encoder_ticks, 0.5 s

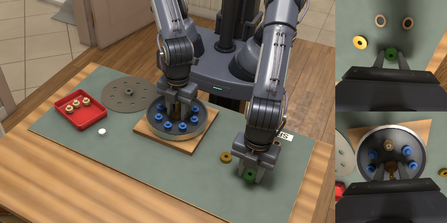R joints -34 46 0 86 -19 60 45, 457 39 53, 0 0 -100, 0 100 0, 37. L joints -11 43 -32 79 1 58 -13, 547 310 26, 0 0 -100, 0 100 0, 37. Torso joints 498. Base. Camera 1171 413 822, -63 -36 -69, -49 87 -1
1662,2573,2046,3028,1831,2735,2562,37,1925,2532,1688,2944,2062,2712,1896,37,498,0,0,2048

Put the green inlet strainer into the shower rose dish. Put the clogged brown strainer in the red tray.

1655,2550,2050,3011,1837,2777,2556,27,1907,2510,1684,2934,2053,2747,1905,1,498,0,0,2048
